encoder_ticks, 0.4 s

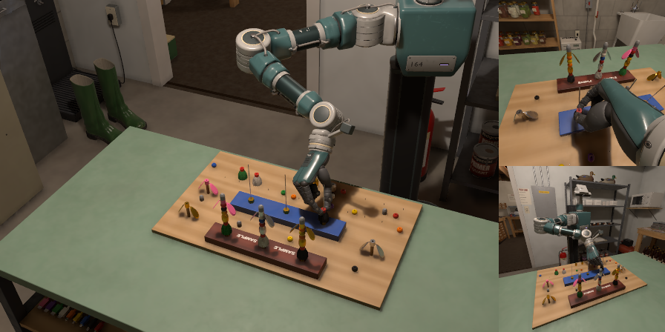R joints 89 68 -101 113 -143 60 -56, 599 -272 80, 42 35 -84, 64 -77 0, 0, tips 15 35 123, 16 56 125, 7 45 63, -10 43 56, -22 42 51. Torso joints 622. Base. Camera 1659 -247 1054, -77 -14 -62, -13 99 -6
3064,2827,898,3337,423,2735,1415,0,15,35,123,16,56,125,7,45,63,-10,43,56,-22,42,51,622,0,0,2048

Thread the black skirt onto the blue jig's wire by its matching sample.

3061,2826,898,3336,420,2734,1417,2,15,34,124,16,58,125,7,44,63,-11,43,56,-21,41,51,622,0,0,2048
